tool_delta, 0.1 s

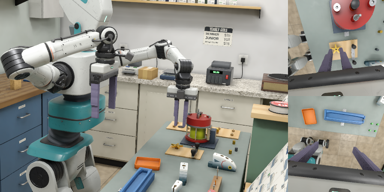R -119 383 1358, 0 100 0, -33 0 -94, 128. L 191 534 1736, 0 100 -1, 96 0 -29, 26. Base. Camera 654, 1 23 97, 100 -5 0

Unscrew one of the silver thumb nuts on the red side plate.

R500500500 L526504475501500556500 B500500500
